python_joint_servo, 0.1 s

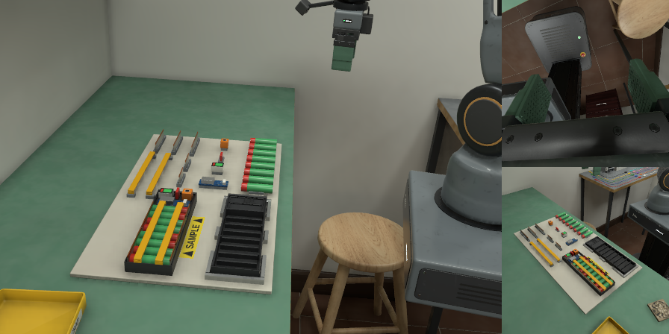R joints 44 6 112 0 62 -44, 337 -265 254, 0 0 -100, 0 -100 0, 94. Torso joints 515. Base. Camera 278 883 559, 19 -87 -45, -97 -23 5
arm.servo_j([0.760, 0.107, 1.949, 0.001, 1.085, -0.761])
arm.gripper.move(0.094)
torso.move(0.515)
base.move(0.000, 0.000, 0.000)

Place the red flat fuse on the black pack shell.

arm.servo_j([0.759, 0.106, 1.950, 0.000, 1.085, -0.759])
base.move(0.043, 0.001, 0.057)
